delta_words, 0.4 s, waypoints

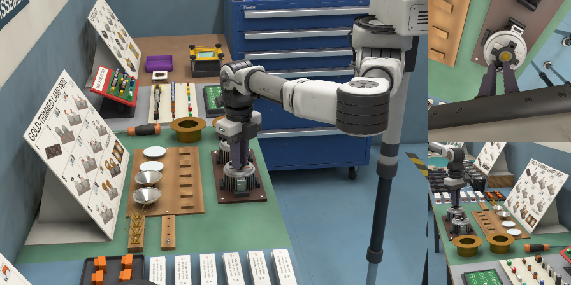R 46 653 1248, 1 100 0, 73 -1 69, 14. Base. Camera 741, -1 43 90, 100 2 0

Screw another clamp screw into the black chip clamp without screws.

R right 1 ccw 50 B500500500
